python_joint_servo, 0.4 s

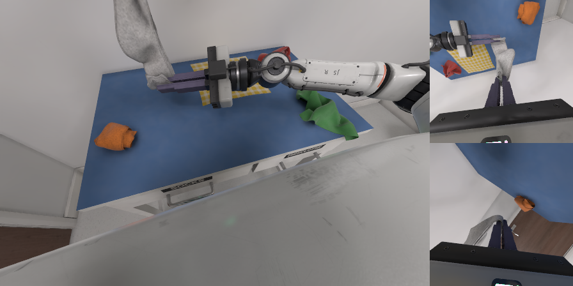R joints 72 58 -81 120 -53 12 103, 472 -2 904, 34 93 -16, -86 23 -46, 4. L joints 140 13 -92 83 105 -88 62, 486 -7 1120, 58 -9 -81, 17 99 1, 7. Torso joints 183. Base. Head -19 58. Camera 135 -22 1137, 50 -17 -85, -32 -95 0
right.servo_j([1.261, 1.015, -1.421, 2.088, -0.918, 0.213, 1.790])
right.gripper.move(0.004)
left.servo_j([2.437, 0.227, -1.599, 1.444, 1.830, -1.537, 1.081])
left.gripper.move(0.007)
torso.move(0.183)
base.move(0.000, 0.000, 0.000)
head.move(-0.327, 1.014)

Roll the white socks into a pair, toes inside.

right.servo_j([1.216, 1.015, -1.400, 2.087, -0.813, 0.195, 1.870])
left.servo_j([2.436, 0.227, -1.609, 1.457, 1.845, -1.518, 1.073])
left.gripper.move(0.006)
